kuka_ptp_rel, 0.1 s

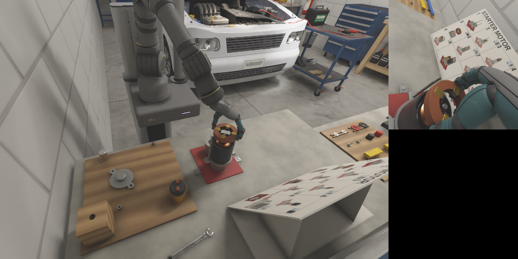R joints 29 6 42 122 33 25 -55, 450 147 999, 0 0 -100, 76 65 0, 68, tips 13 1 105, 18 81 106, 3 82 105. Torso joints 561. Base. Camera 799 -112 1379, -68 30 -67, 37 93 4

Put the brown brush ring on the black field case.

PTP_REL {A1 -0.26, A2 0.24, A3 -0.02, A4 0.21, A5 -0.47, A6 -0.61, A7 0.28}
GRIP(53.3)
